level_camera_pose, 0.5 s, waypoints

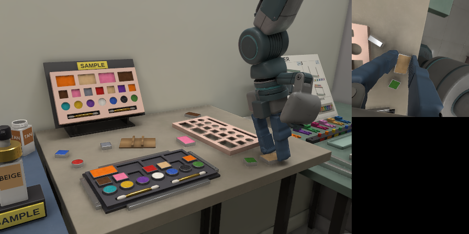R 245 270 587, 26 96 -7, 42 -18 -89, 30. Base. Camera 291, 1 31 95, 100 -2 0
R561567397526596493542482411030 B500500500

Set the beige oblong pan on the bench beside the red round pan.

R561566397526596493542482411025
